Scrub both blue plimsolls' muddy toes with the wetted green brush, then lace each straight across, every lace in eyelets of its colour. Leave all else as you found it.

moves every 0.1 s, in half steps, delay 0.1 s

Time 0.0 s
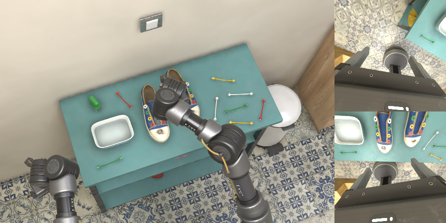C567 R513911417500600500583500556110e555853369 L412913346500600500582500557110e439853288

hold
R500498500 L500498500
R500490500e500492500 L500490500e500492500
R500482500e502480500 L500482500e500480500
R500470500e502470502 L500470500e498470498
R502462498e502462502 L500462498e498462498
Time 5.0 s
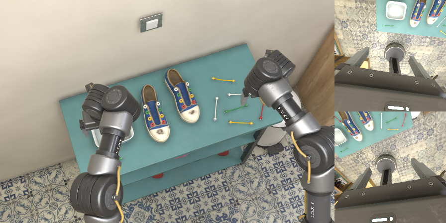C567 R587842400500600500598500518110e602784342 L465845377500600500598500518110e464784313

B485501448
B488501458
R494500500 B492500473
R494500502 L494500500 B496500488
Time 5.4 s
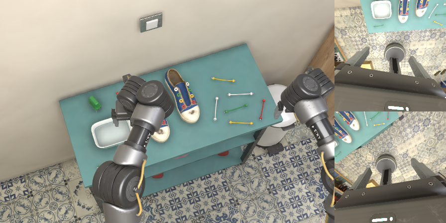C567 R609842388500600500600500504110e618784327 L486844383500600500600500504110e477784319

R492500502 L492500500 B504500497
B515500500
R496502506 B527500500
B539500500
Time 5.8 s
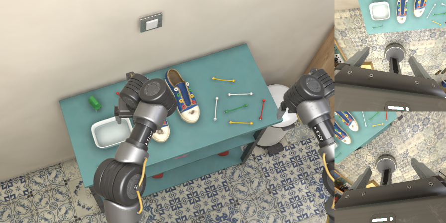C567 R609841389500600500600500503110e619784327 L486844385500600501600500503110e478784322

B549500500
B556500500
B561500500
L498500498 B565500500
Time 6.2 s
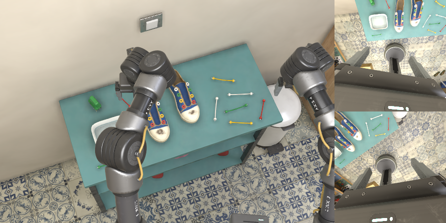C567 R610843412500600500600500503110e619784346 L486844408500600500600500503110e477784341

B565500500
B562500500
B556500500
B550500500
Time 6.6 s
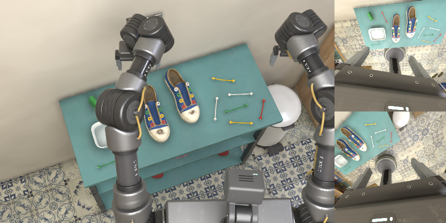C567 R608843439500600500600500503110e618784372 L485845434500600500600500503110e476784368

B540500500
B529500500
B517500500
hold
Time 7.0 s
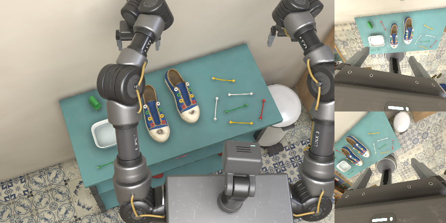C567 R608843455500600499600500503110e617784392 L484845451500600500600500503110e476784387

hold
hold
hold
hold
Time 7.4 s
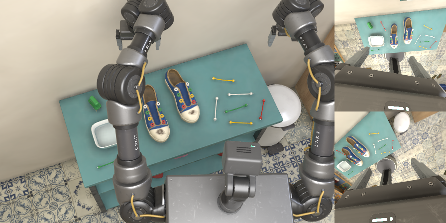C567 R608842453500600500600500503110e617784391 L485844449500600500600500503110e476784387

hold
hold
hold
hold
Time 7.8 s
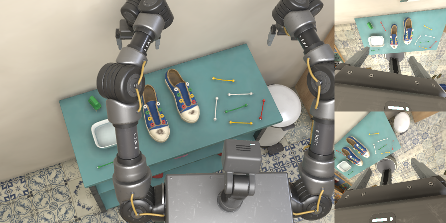C567 R608843455500600500600500503110e617784391 L484845450500600500600500503110e476784387

R499518488500490504496 L490520498500496500496
R499540482500478508487e583496486 L476546501500492500489e448508498
R501568470501462512500e621502480 L462576502500486500500e426514497
R496584458503450516491e633518482 L456592500500482500492e416526502
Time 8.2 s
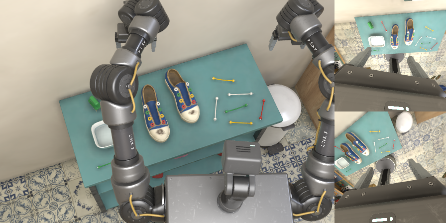C567 R608847452497600500599503512097e625784391 L482850450500600500600500506099e471785387

R494598448505442520500e642540489 L450602498500480500500e412542510
R494602448507440522491e630554494 L448604500502480500493e417552514
R496606448509440522500e618560495 L448606500502480500500e423556514
R496608446511438524490e606566493 L446608500500478500493e427564517
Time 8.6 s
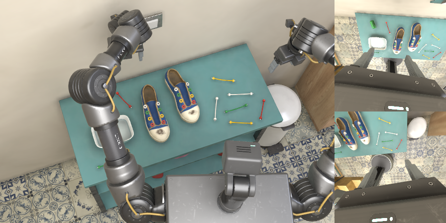C567 R607866443485599500587513548079e650790389 L472870450500600500598500519085e456792389

R494606446513440523500e594572496 L446608500500478500500e433570517
R494604446515440521491e588588500 L448606500500480500492e435580517
R496606446517440521500 L446606498500480500500
R498606446519440521491 L446606500500480500493
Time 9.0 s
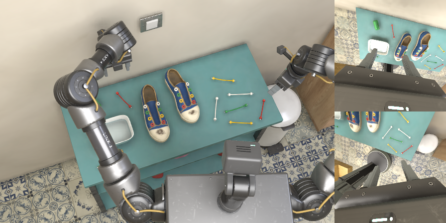C567 R606887432471596500558518580060e668804388 L462891450500600500594500533070e443805392

R498606446521442521500 L446606500502480500500e448582510
R496604446523444521492 L448606500502480500493
R496598450523448521500 L448606498502478500500
R496588454521454519497e543586488 L448606500500480500493e466584504
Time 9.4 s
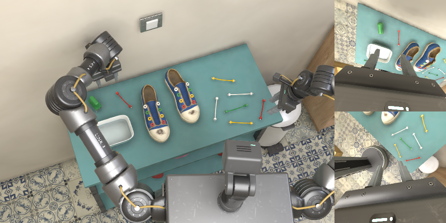C567 R605910421456590499516509598043e683825387 L450914450500600500588500548056e431824394

R498568466519464513500e534572488 L448606500500480500500e468592503
R499546476514476509500e522548491 L448606500500480500494e474590499
R499524488 L448604500500480500500e476586497
R500508494502496502500 L450596498500482500497e484578499
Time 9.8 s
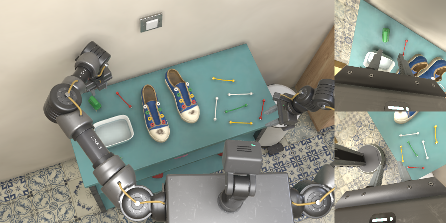C567 R605920416450587499498500600040e688834385 L442932450500600500582500558043e427838395

L460578498502484500500
L472554499502488500500
L486528501
hold
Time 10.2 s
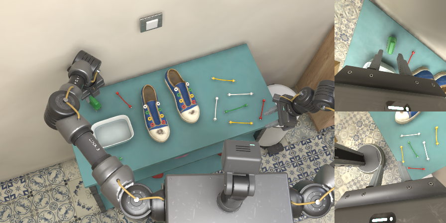C567 R605920416450587499498500600040e688835385 L434946449500600500575500566040e425851395

hold
hold
hold
L500518502500500500494
L502534504500500500490
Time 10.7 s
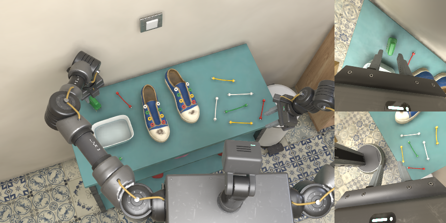C567 R605920416450587499498500600040e688835385 L434947450500600500576500566040e425851395

L504546504
L502544504500500500492e508540508
L502542502
L500538500
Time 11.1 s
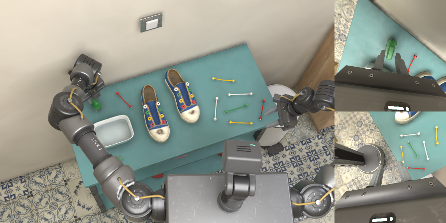C567 R605920416450587499498500600040e688835385 L434954450500600500576500565028e427856396

L500532500
L500528500500500502472
L500518500
L500510500
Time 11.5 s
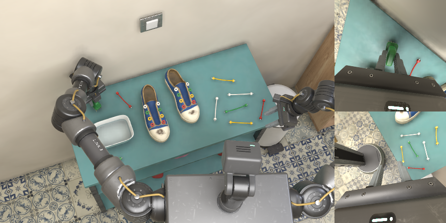C567 R605920416450587499498500600040e688835385 L434961450500600500576500566018e428862397

hold
L500506500
L500486500
L502460498500502500500
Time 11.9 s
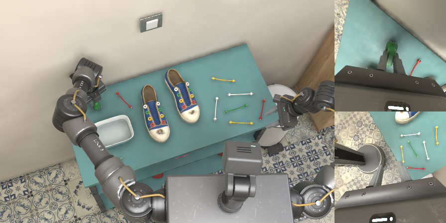C567 R605920415450587499498500600040e688835385 L434961450500600500576500566017e428862397

L506432492500514500500
L511424479500530500500
L519438469500552500500e473446479
L522458461500566500500
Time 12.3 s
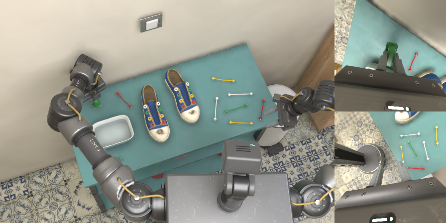C567 R605920416450587499498500600040e688835385 L435950449499600500581500558017e425855394

L526470455498574500500
L528474455498576500500
L528474455498576500500
L528476453500576500500
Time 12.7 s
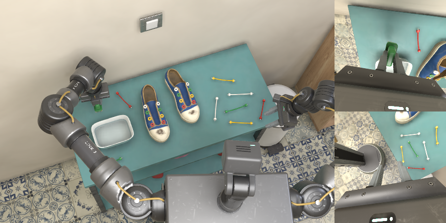C567 R605920416450587499498500600040e688835385 L440943441499600500599501515017e420848390

L528484453500576500500e481476479
L528492453500578498500e489478484
L528502455498576500500e489490488
L528510455498576500500e492498490
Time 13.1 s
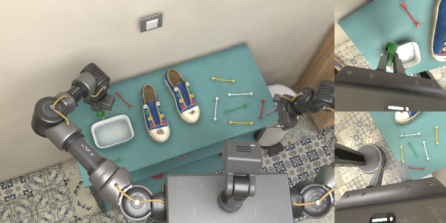C567 R605920416450587499498500600040e688835385 L446940432500600501594501465017e416843386

L528512455500576500500e494498492
L526514455500576500500e496498494
L526510459500570498500e496504494
L522510465498558500500e492518494
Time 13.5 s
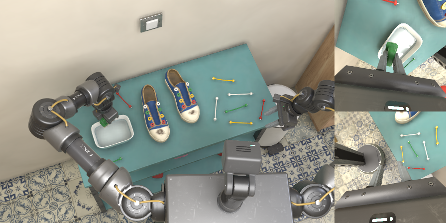C567 R605920416450587499498500600040e688835385 L452942422500600501559501419017e415843384

L517508473498544500500
L509504482500530500500
L504502490500516500500
L502500496
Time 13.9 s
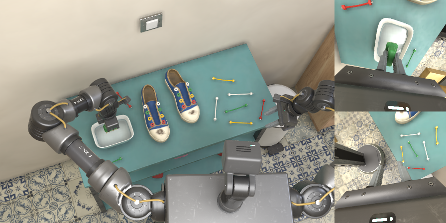C567 R605920416450587499498500600040e688835385 L455944417500600500535500406017e414845383

L502500500500502500500
hold
hold
L500520500
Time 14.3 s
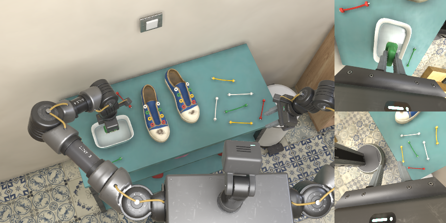C567 R605920416450587499498500600040e688835385 L455944417500600500533500406017e414845383

L500540500
L500558498
L500560500
L500554500
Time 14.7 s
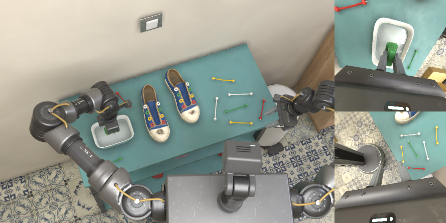C567 R605920416450587499498500600040e688835385 L455950417500600500533500406017e415849385

L502544500
L502526500
L502508500
L500480500
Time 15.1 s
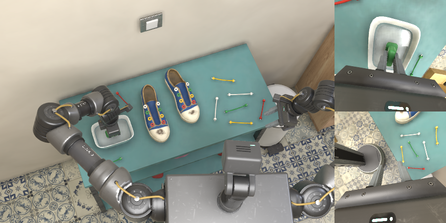C567 R605920416450587499498500600040e688835385 L455959417500600500533500406017e416855386

L500456500
L502432500e492456490
L514426497502500500500e496448494
L546442494506502502500
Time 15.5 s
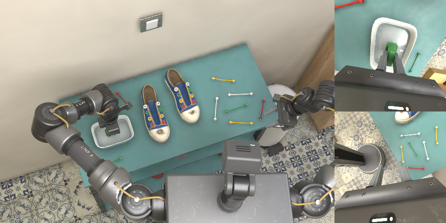C567 R605920416450587499498500600040e688835385 L455952417500600500533500406017e415851385

L580468490512504503500
L604486489516506505500
L610492487516506505500
L612494487516506505500e591498574
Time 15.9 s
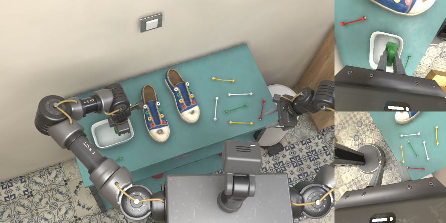C567 R605920416450587499498500600040e688835385 L468944416498600508531508405017e420846390

L612496487516506503500e610496577
L608496487516506503500
L600494487514504503500
L580496488512502503500
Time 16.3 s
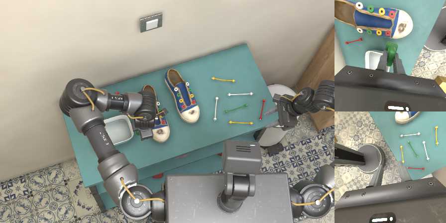C567 R605920416450587499498500600040e688835385 L492943413495598520526521406017e446845408

L558496493508502504500e592484534
L530498497504502502500e557482517
Le522488505
hold
